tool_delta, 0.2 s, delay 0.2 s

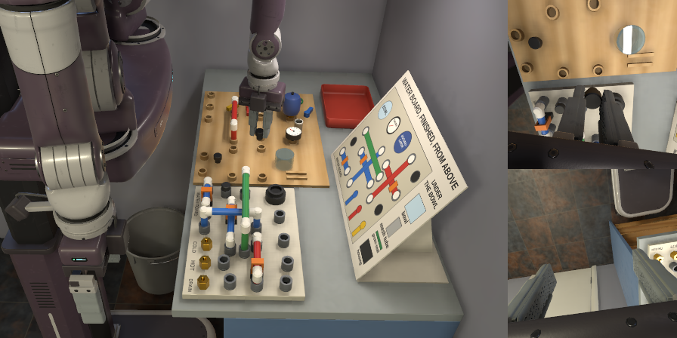R -193 581 447, 0 100 0, -2 0 100, 94. L 39 673 968, 0 100 1, 97 1 -25, 20. Base. Camera 828, 2 63 77, 100 -4 0

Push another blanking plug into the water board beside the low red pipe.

R500500500 L375514493500500501481 B500500500
